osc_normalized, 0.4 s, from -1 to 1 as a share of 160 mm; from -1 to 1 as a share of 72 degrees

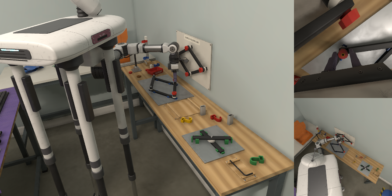R 653 -298 52, -1 -1 -100, -94 -34 1, 37. Base. Camera -803 -767 723, 80 38 -47, 39 -92 -9

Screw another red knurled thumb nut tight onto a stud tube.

[0.000, 0.000, 0.000, -0.003, -0.001, 0.040, 0.33, 0.000, 0.000, 0.000]
